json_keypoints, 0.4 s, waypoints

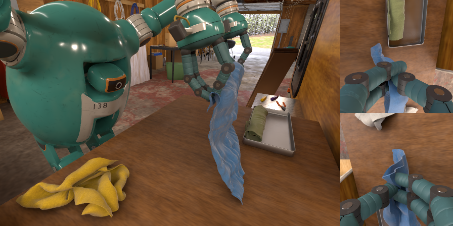R 510 -53 1031, 36 -1 -93, -93 0 -36, 0, tips 0 -6 145, 12 4 146, -12 2 146. L 500 200 1046, 37 -1 -93, 93 -1 37, 0, tips 0 -2 143, 12 4 143, -12 -3 146. Base. Camera 618 -393 1138, -47 78 -41, 85 53 3
{"right": {"points": [466.9, -52.6, 1142.7, 519.3, -53.4, 1034.3, 500.6, -53.4, 1027.1], "thumb": [0.0, -5.9, 144.7], "index": [11.5, 4.4, 146.1], "middle": [-11.5, 2.2, 145.6]}, "left": {"points": [455.4, 200.9, 1157.7, 509.2, 199.7, 1050.0, 490.6, 199.8, 1042.6], "thumb": [0.0, -2.1, 142.8], "index": [11.5, 4.3, 143.4], "middle": [-11.5, -2.7, 145.9]}, "base": [0.0, 0.0, 0.000]}

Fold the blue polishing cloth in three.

{"right": {"points": [467.9, -54.1, 1145.4, 520.5, -54.9, 1037.1, 501.9, -54.8, 1029.9], "thumb": [0.0, 21.9, 126.9], "index": [11.5, -17.1, 134.0], "middle": [-11.5, -17.8, 133.9]}, "left": {"points": [456.3, 199.0, 1160.8, 510.5, 197.8, 1053.2, 492.0, 198.0, 1045.8], "thumb": [0.0, -25.0, 126.0], "index": [11.5, 19.4, 134.4], "middle": [-11.5, 19.0, 133.4]}, "base": [0.0, -0.3, 0.000]}
